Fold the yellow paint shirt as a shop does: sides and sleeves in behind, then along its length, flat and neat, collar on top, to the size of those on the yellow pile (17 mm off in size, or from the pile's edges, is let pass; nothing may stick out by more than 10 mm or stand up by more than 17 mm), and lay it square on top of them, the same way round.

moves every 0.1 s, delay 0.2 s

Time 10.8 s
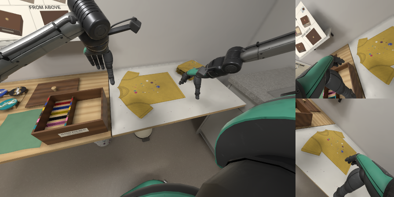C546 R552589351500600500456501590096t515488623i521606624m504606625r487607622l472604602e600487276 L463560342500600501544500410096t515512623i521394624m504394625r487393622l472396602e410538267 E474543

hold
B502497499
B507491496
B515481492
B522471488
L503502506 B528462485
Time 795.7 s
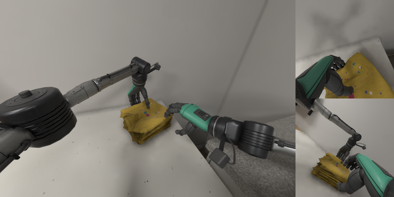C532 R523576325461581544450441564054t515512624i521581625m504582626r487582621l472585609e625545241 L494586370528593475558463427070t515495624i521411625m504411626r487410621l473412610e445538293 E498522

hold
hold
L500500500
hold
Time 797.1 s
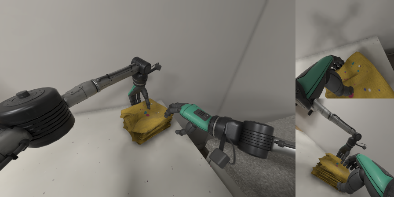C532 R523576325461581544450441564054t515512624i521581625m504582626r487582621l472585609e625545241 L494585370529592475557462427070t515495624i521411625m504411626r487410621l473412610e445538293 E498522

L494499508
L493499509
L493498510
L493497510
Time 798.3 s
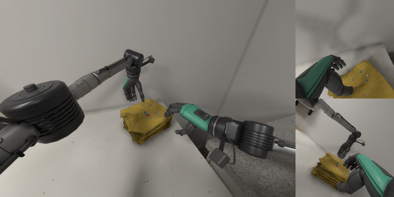C532 R523576325461581544450441564054t515512624i521581625m504582626r487582621l472585609e625545241 L487578376529592475557462427070t515495624i521411625m504411626r487410621l473412610e450534293 E498522

L486498491500500500500
L486500490
L486500489
L486500488e474500497
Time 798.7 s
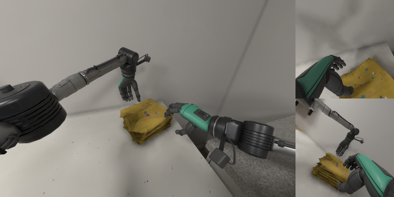C532 R523576325461581544450441564054t515512624i521581625m504582626r487582621l472585609e625545241 L481577372529592475557463427070t515495624i521411625m504411626r487410621l473412610e438535293 E498522

L487500488
L489499489
L492500491
L495500494
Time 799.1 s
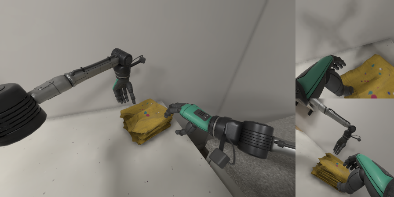C532 R523576325461581544450441564054t515512624i521581625m504582626r487582621l472585609e625545241 L476577368529593475557463427070t515495624i521411625m504411626r487410621l473412610e428536291 E498522

hold
hold
hold
L500501500
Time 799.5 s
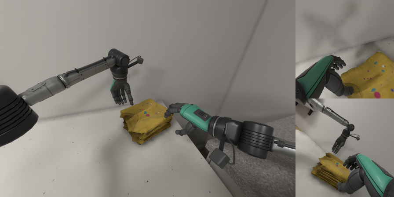C532 R523576325461581544450441564054t515512624i521581625m504582626r487582621l472585609e625545241 L475577367529592475557462427070t515495624i521411625m504411626r487410621l473412610e425536291 E498522

L499503499
L499504498500499501500
L499505497
L499505498
L499506498
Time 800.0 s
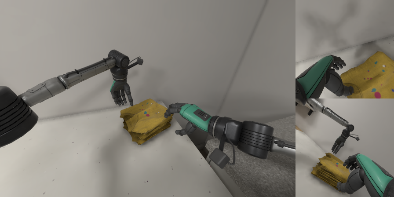C532 R523576325461581544450441564054t515512624i521581625m504582626r487582621l472585609e625545241 L474579366529593475558463427070t515495624i521411625m504411626r487410621l473412610e425537291 E498522

L499505498
L500506498
L500506499
L501506499
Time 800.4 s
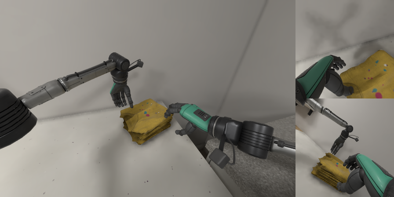C532 R523576325461581544450441564054t515512624i521581625m504582626r487582621l472585609e625545241 L474581366528593475558463427070t515495624i521411625m504411626r487410621l473412610e424539290 E498522

L501505499
L501505498
L501505498
L502505498
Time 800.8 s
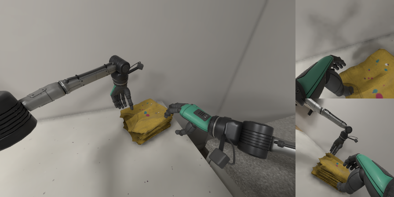C532 R523576325461581544450441564054t515512624i521581625m504582626r487582621l472585609e625545241 L474584365528593475558463427070t515495624i521411625m504411626r487410621l473412610e423540290 E498522

L503504497
L503503496
L503501496
L503500495
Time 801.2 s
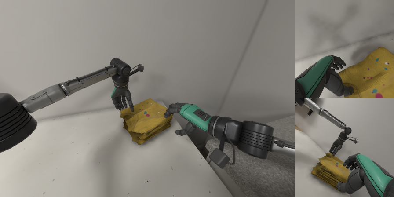C532 R523576325461581544450441564054t515512624i521581625m504582626r487582621l472585609e625545241 L475586364528593475558463427070t515495624i521411625m504411626r487410621l473412610e423541290 E498522

L504499495
L504499495
L503499495
L503499495
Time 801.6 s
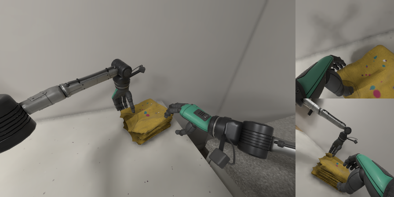C532 R523576325461581544450441564054t515512624i521581625m504582626r487582621l472585609e625545241 L477586362528593475558463427070t515495624i521411625m504411626r487410621l473412610e423541290 E498522

L504499495
L504499495
L504500495
L503499495
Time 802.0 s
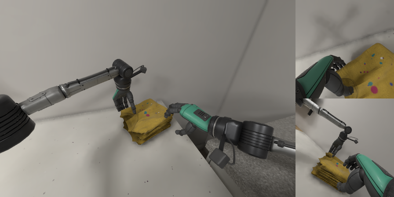C532 R523576325461581544450441564054t515512624i521581625m504582626r487582621l472585609e625545241 L479586360528593475558463427070t515495624i521411625m504411626r487410621l473412610e422541290 E498522

L503499495
L503499495
hold
hold
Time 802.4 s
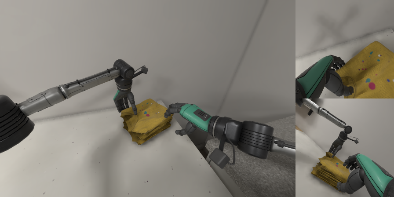C532 R523576325461581544450441564054t515512624i521581625m504582626r487582621l472585609e625545241 L480585359528593475558463427070t515495624i521411625m504411626r487410621l473412610e421541290 E498522

L501499500
hold
hold
hold
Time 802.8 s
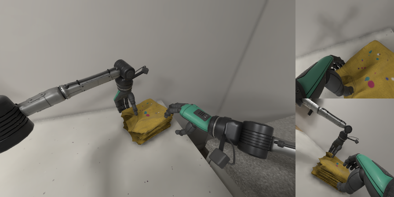C532 R523576325461581544450441564054t515512624i521581625m504582626r487582621l472585609e625545241 L480585358528593475558463427070t515495624i521411625m504411626r487410621l473412610e422541290 E498522

hold
L499500500500501499500
L498499501
L496498503
L496497504
L496498505
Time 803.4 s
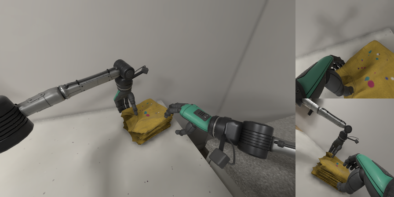C532 R523576325461581544450441564054t515512624i521581625m504582626r487582621l472585609e625545241 L480585358529592475557462427070t515495624i521411625m504411626r487410621l473412610e421541290 E498522

L496499506e502495501
L494499507
L493499508
L492498509
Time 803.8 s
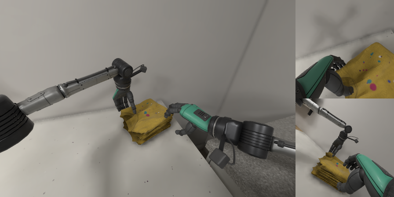C532 R523576325461581544450441564054t515512624i521581625m504582626r487582621l472585609e625545241 L478585361529592475557462427070t515495624i521411625m504411626r487410621l473412610e422540290 E498522

L493495509500500500500
L494491508
L496489505
L498489503
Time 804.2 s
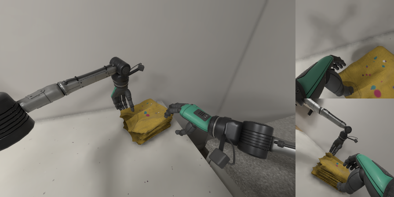C532 R523576325461581544450441564054t515512624i521581625m504582626r487582621l472585609e625545241 L475583365529592475557462427070t515495624i521411625m504411626r487410621l473412610e423539290 E498522

L499490501
L499489501
L499488501
L499487501
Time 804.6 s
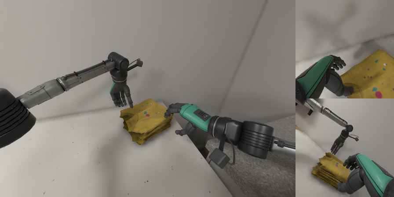C532 R523576325461581544450441564054t515512624i521581625m504582626r487582621l472585609e625545241 L474579365529592475557462427070t515495624i521411625m504411626r487410621l473412610e424537290 E498522

L500486500
L499485499501502500500
L498485498501503499500
L497485497502504499500
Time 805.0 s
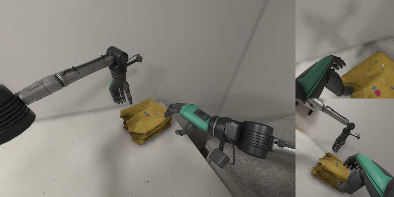C532 R523576325461581544450441564054t515512624i521581625m504582626r487582621l472585609e625545241 L474573366529592475556462426070t515495624i521411625m504411626r487410621l473412610e424535290 E498522

L496486496502503499500
L496487495502503499500
L496489495501503499500
L497490495501503499500
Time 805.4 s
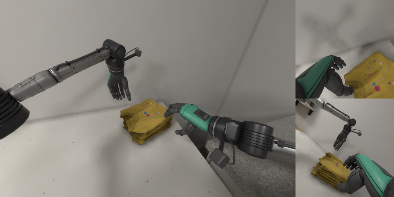C532 R523576325461581544450441564054t515512624i521581625m504582626r487582621l472585609e625545241 L473568365529593476553464423070t515495624i521411625m504411626r487410621l473412610e421533289 E498522

L497492496
L498495497500501499500
hold
hold
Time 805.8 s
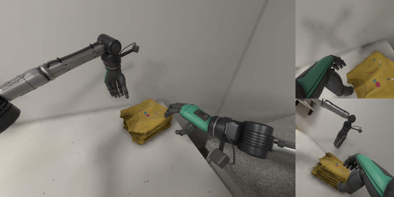C532 R523576325461581544450441564054t515512624i521581625m504582626r487582621l472585609e625545241 L471564363529593476550464421070t515495624i521411625m504411626r487410621l473412610e418533288 E498522

hold
L501499498501500501500
L501499496503501502500
L501499495504502502500
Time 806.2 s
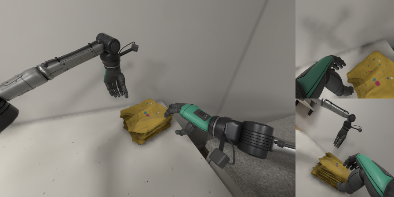C532 R523576325461581544450441564054t515512624i521581625m504582626r487582621l472585609e625545241 L471564362529593476549464421070t515495624i521411625m504411626r487410621l473412610e418533288 E498522

L501500495504502502500e493497497
L502500494505502503500
L503499492505502504500
L503500492505502504500
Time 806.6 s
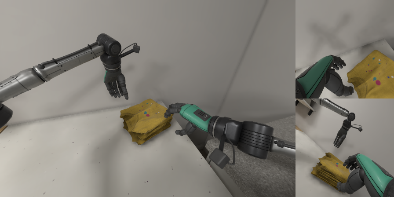C532 R523576325461581544450441563054t515512624i521581625m504582626r487582621l472585609e625545241 L472564361525595481548471417070t515495624i521411625m504411626r487410621l473412610e415532287 E498522

L503499492506502503500
L502499492506502503500
L502500492506502504500
L502500492505502504500
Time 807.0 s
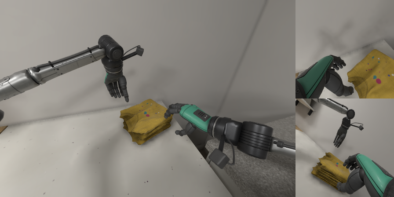C532 R523576325461581544450441564054t515512624i521581625m504582626r487582621l472585609e625545241 L473564358520597489547480414070t515495624i521411625m504411626r487410621l473412610e412532286 E498522

L502499492505502504500
L502499493505502503500
L502500494505502503500
L502500495504502502500
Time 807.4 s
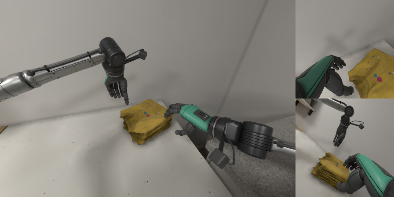C532 R523576325461581544450441564054t515512624i521581625m504582626r487582621l472585609e625546241 L473564355514599496546490412070t515495624i521411625m504411626r487410621l473412610e410532285 E498522

L502500496503502502500
L501499497
hold
hold
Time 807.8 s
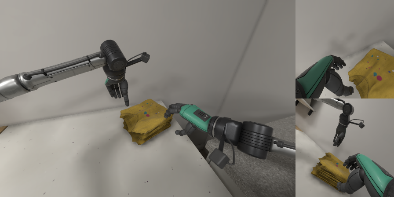C532 R523576325461581544450441564054t515512624i521581625m504582626r487582621l472585609e625546241 L474564354512599500544495410070t515495624i521411625m504411626r487410621l473412610e409532284 E498522

L500500500
hold
L501502501499499500500
L502503502497498499500
L504505502496497499500
L504505503496497498500
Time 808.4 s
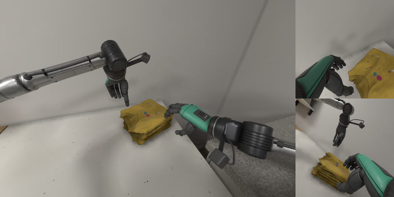C532 R523576325461581544450441564054t515512624i521581625m504582626r487582621l472585609e625546242 L474565354512599498545493411070t515495624i521411625m504411626r487410621l473412610e410532285 E498522

L505507503495496498500
L505507503494496498500
L505507503494496498500
L505507504494496498500
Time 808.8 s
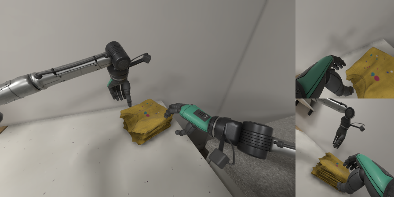C532 R523576325461581544450441564054t515512624i521581625m504582626r487582621l472585609e625546241 L476568355515599492549485414070t515495624i521411625m504411626r487410621l473412610e414533287 E498522

L506508504494496498500
L506508504494496498500
L506508504494496498500
L505507504494496498500
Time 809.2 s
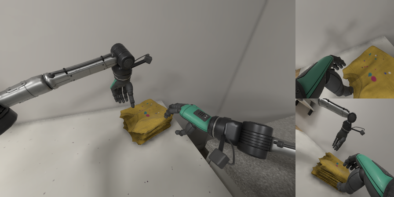C532 R523576325461581544450441564054t515512624i521581625m504582626r487582621l472585609e625546241 L479572356519597483554475419070t515495624i521411625m504411626r487410621l473412610e418535289 E498522

L505506503495496498500
L504506503496496498500
L503505503496497499500
L503504502497498499500
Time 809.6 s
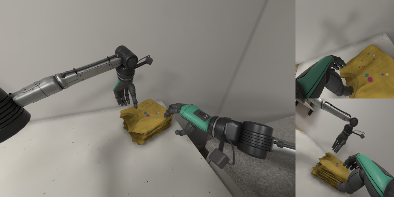C532 R523576325461581544450441564054t515512624i521581625m504582626r487582621l472585609e625546241 L481574357522595478557469424070t515495624i521411625m504411626r487410621l473412610e423536290 E498522

L502502501498499499500
L500501500
hold
hold
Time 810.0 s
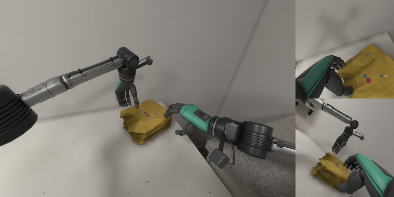C532 R523576325461581544450441564054t515512624i521581625m504582626r487582621l472585609e625545241 L482575358524594475558466426070t515495624i521411625m504411626r487410621l473412610e425536291 E498522

Li500501500
L500502499
L500505499e498498500
L500506499
L500505500
